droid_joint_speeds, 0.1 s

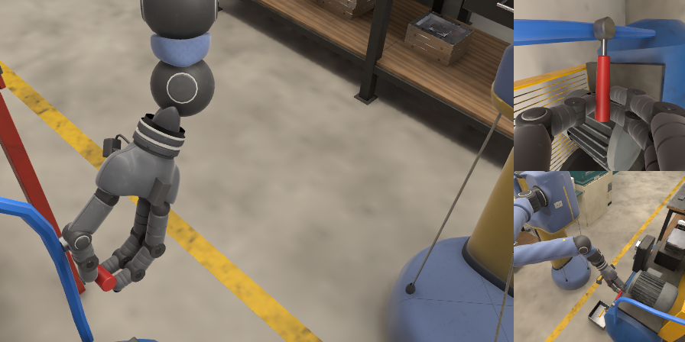R joints 94 58 -89 108 -61 -26 -38, 917 -340 1027, 67 6 -74, -74 17 -65, 15, tips 0 -15 175, 15 22 179, -15 24 179. Torso joints 653. Camera 1054 82 1649, -48 -48 -74, -71 71 0

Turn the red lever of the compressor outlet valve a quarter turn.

[-0.19, 0.24, 0.10, 0.22, 0.56, -0.27, 0.20, 1.00, 0.000, -0.014, 0.006, 0.000, 0.000, 0.000, 0.000, 0.000, 0.000, 0.000]
